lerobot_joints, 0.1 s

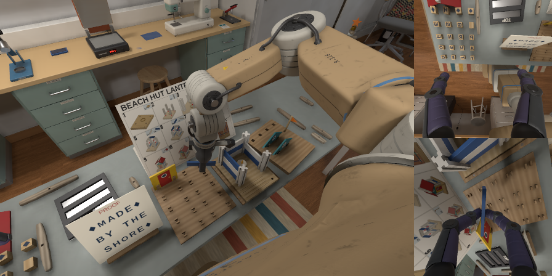R joints 90 36 -112 110 -68 -19 18, 385 -266 135, 19 -5 -98, -80 57 -19, 0, tips 0 -9 145, 0 8 146. L joints 121 32 -102 115 -83 25 -97, 345 222 344, 0 0 -100, 0 -100 0, 126, tips 0 75 146, 0 -74 147. Torso joints 606. Base. Head -38 48. Camera 78 -49 678, 52 -41 -75, -62 -79 0
{"right_j1.pos": 89.9, "right_j2.pos": 35.7, "right_j3.pos": -112.3, "right_j4.pos": 110.0, "right_j5.pos": -68.2, "right_j6.pos": -19.4, "right_j7.pos": 17.7, "right_grip.pos": 0, "right_thumb_x.pos": 0.0, "right_thumb_y.pos": -8.7, "right_thumb_z.pos": 145.5, "right_index_x.pos": 0.0, "right_index_y.pos": 8.3, "right_index_z.pos": 146.2, "left_j1.pos": 121.1, "left_j2.pos": 31.5, "left_j3.pos": -101.7, "left_j4.pos": 115.5, "left_j5.pos": -83.1, "left_j6.pos": 25.3, "left_j7.pos": -97.2, "left_grip.pos": 100, "left_thumb_x.pos": 0.0, "left_thumb_y.pos": 74.5, "left_thumb_z.pos": 146.0, "left_index_x.pos": 0.0, "left_index_y.pos": -74.0, "left_index_z.pos": 146.6, "t1.pos": 606.5, "forward.pos": 0.0, "left.pos": 0.0, "turn_left.pos": 0.0, "pan.pos": -38.1, "tilt.pos": 48.1}

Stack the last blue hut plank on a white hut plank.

{"right_j1.pos": 92.6, "right_j2.pos": 44.7, "right_j3.pos": -110.6, "right_j4.pos": 113.0, "right_j5.pos": -71.4, "right_j6.pos": -15.5, "right_j7.pos": 25.3, "right_grip.pos": 0, "right_thumb_x.pos": 0.0, "right_thumb_y.pos": 3.1, "right_thumb_z.pos": 139.8, "right_index_x.pos": 0.0, "right_index_y.pos": -9.8, "right_index_z.pos": 136.8, "left_j1.pos": 121.1, "left_j2.pos": 31.5, "left_j3.pos": -101.7, "left_j4.pos": 115.5, "left_j5.pos": -83.2, "left_j6.pos": 25.3, "left_j7.pos": -97.2, "left_grip.pos": 100, "left_thumb_x.pos": 0.0, "left_thumb_y.pos": 74.5, "left_thumb_z.pos": 146.0, "left_index_x.pos": 0.0, "left_index_y.pos": -74.0, "left_index_z.pos": 146.6, "t1.pos": 606.5, "forward.pos": -0.1, "left.pos": 0.1, "turn_left.pos": 0.0, "pan.pos": -38.0, "tilt.pos": 48.1}
